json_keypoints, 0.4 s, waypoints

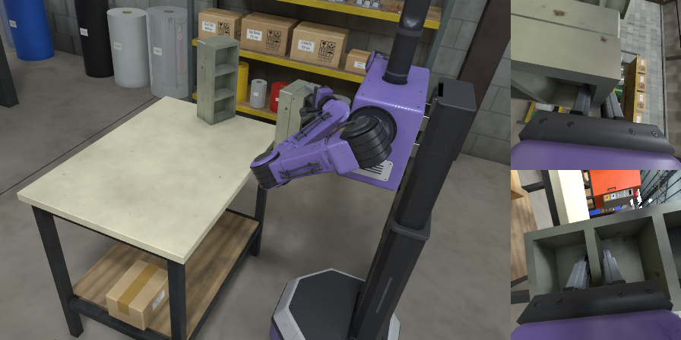R 334 -222 595, 94 35 -2, 2 0 100, 28. L 334 -241 784, 68 -73 -5, 5 -2 100, 22. Camera 42 1116 1366, 27 -78 -57, -92 -38 8
{"right": {"points": [221.6, -263.3, 597.5, 333.8, -221.8, 571.3, 334.7, -221.9, 619.6]}, "left": {"points": [252.4, -153.1, 789.5, 335.0, -241.3, 805.0, 333.0, -240.4, 762.8]}}

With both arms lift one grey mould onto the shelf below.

{"right": {"points": [220.8, -259.9, 496.1, 333.4, -218.1, 477.3, 333.2, -218.0, 515.5]}, "left": {"points": [247.0, -150.6, 688.5, 328.4, -238.8, 698.5, 328.4, -238.8, 678.5]}}
